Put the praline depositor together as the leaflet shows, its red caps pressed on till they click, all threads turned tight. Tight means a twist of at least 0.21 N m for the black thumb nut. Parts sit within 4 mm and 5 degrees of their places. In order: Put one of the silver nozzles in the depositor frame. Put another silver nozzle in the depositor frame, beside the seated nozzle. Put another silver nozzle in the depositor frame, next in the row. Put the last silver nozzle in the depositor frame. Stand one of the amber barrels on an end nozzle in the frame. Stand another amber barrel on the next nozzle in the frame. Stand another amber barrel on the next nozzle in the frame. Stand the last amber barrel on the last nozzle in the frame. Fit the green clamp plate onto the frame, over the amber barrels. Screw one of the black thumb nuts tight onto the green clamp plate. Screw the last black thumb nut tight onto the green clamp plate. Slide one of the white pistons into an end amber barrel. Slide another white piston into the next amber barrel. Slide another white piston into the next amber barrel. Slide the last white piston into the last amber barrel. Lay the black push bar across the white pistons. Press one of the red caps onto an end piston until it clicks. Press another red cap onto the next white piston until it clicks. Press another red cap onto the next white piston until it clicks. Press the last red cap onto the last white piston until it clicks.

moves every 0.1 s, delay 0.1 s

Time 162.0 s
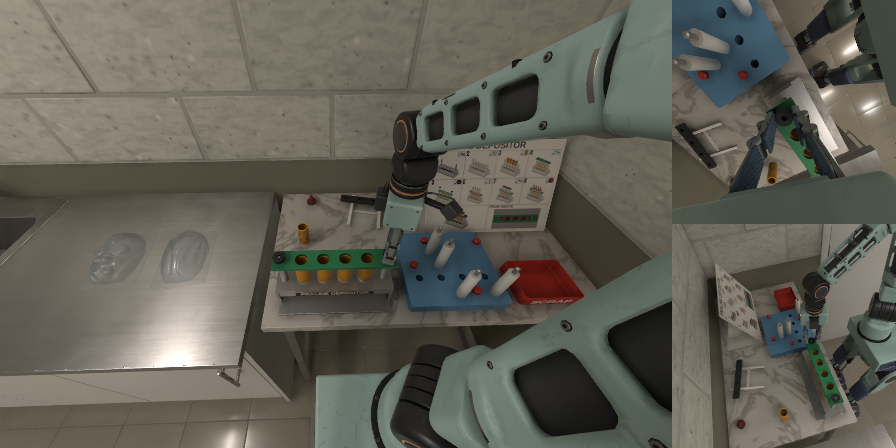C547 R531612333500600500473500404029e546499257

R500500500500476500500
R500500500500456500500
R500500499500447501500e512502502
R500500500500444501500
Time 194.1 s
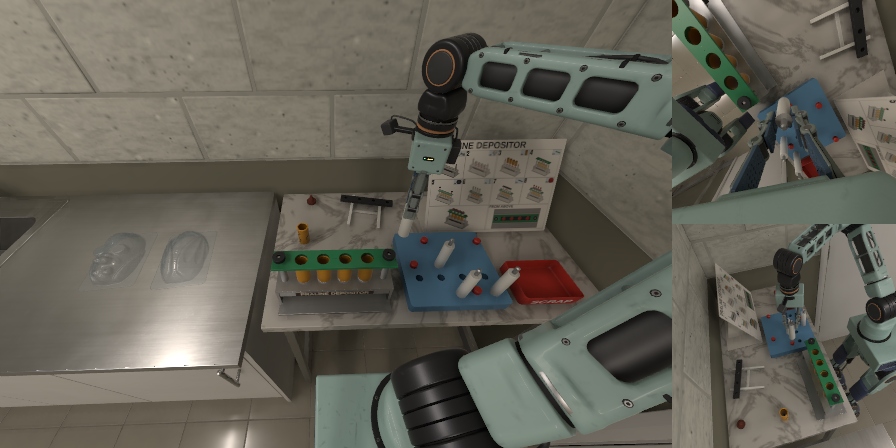C547 R538593350500600500527500596025e589522280

R452489485500493500500
R452489485500493500500e481491514
R451490484500493501500e480491515
R452491485499493501500e477490514
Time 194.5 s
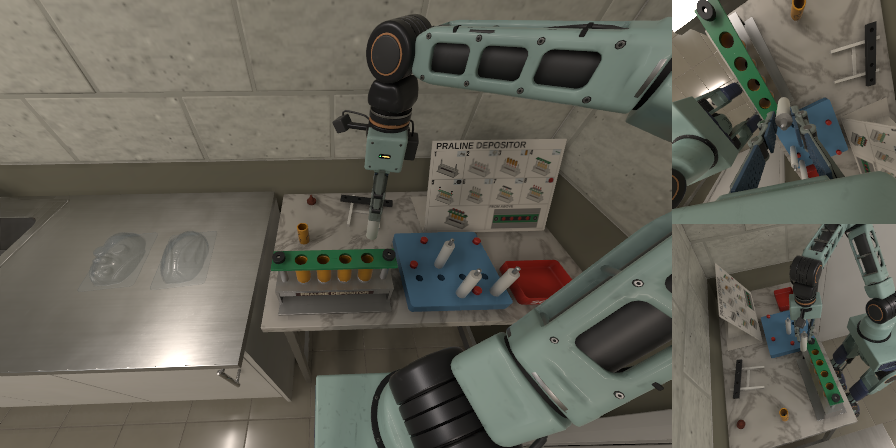C547 R516588343501600501516499599025e580517285

R451492485499492501500
R449494485500493501500
R451497485500493501500
R455501486500493501500
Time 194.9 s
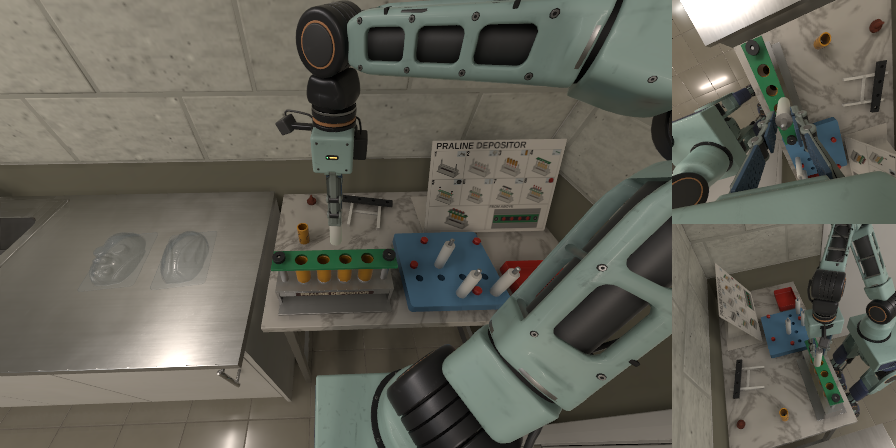C547 R494585336500600500505500600025e567512291

R464508489500495501500
R474514491500496501500
R486516495
R496514499
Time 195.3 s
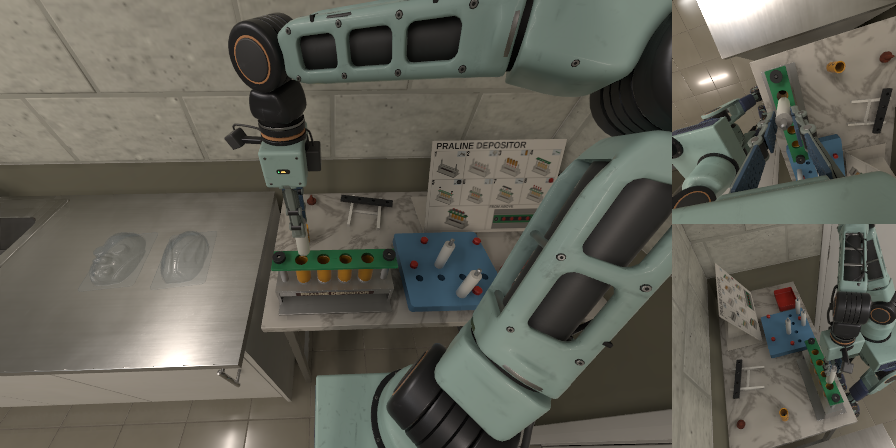C547 R480589331500600500497500600025e558510294

R501508501
hold
hold
hold
